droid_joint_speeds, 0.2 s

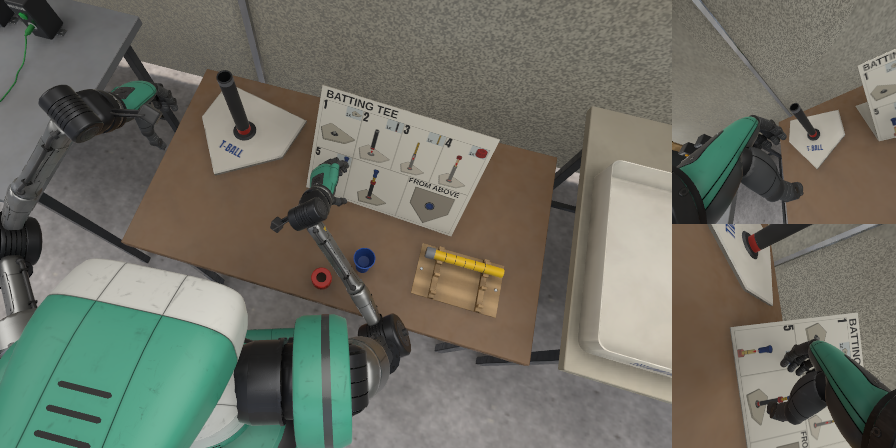R joints 21 24 -19 128 -10 -91 -2, 512 -246 123, 17 -54 -83, 97 22 5, 56, tips 15 11 125, 21 82 125, 4 82 125, -13 83 121, -28 85 109. L joints 90 34 -44 107 59 -102 49, 546 91 370, 2 -11 -99, -99 13 -3, 70, tips 15 -5 124, 21 -90 126, 4 -89 125, -12 -90 122, -27 -90 109. Torso joints 174. Base. Camera 84 -221 1057, 33 -1 -94, -4 -100 0

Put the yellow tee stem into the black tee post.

[-0.55, 0.20, 0.99, 0.28, 0.71, -0.08, 0.07, 0.41, 0.000, 0.000, 0.000, 0.000, 0.000, 0.000, 0.000, 0.000, 0.000, 0.000, 0.000, 0.000, 0.000, 0.000, 0.000, 0.00, 0.00, 0.00, 0.00, 0.00, 0.00, 0.00, 0.27, 0.000, 0.000, 0.000, 0.000, 0.000, 0.000, 0.000, 0.000, 0.000, 0.000, 0.000, 0.000, 0.000, 0.000, 0.000, 0.000, 0.000, 0.000, 0.00]
